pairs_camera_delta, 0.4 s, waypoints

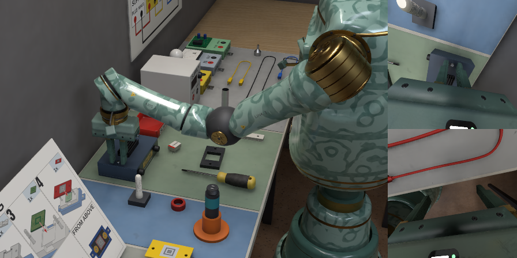R 356 -72 1855, -1 85 52, 27 -50 82, 110. L -196 76 1480, 0 85 52, -98 -12 18, 20. Base. Camera 900, 1 -85 -52

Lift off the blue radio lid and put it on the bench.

R: position x=+0 y=+0 z=+0 | L: position x=+1 y=-18 z=-6 rotation rx=+0.0 ry=+0.2 rz=+0.0 | base forward=-1 left=+1 turn_left=+0.0
